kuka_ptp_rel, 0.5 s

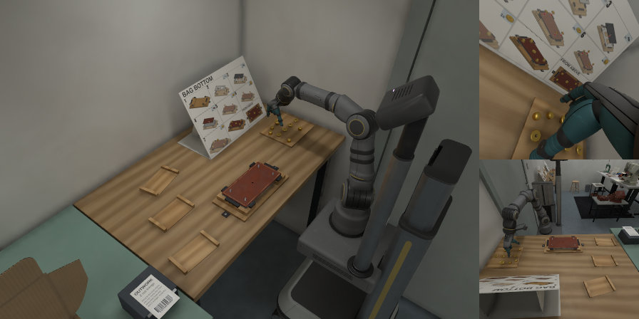R joints 61 13 54 87 -22 57 16, 511 -129 107, -12 -3 -99, 93 -35 -10, 60, tips 13 -11 103, 13 87 105, 5 36 63. Torso joints 342. Base. Camera -179 1008 1006, 46 -60 -65, -79 -62 1

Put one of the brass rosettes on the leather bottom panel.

PTP_REL {A1 -24.59, A2 -6.85, A3 -32.18, A4 7.44, A5 11.29, A6 -8.71, A7 -6.26}
GRIP(59.7)
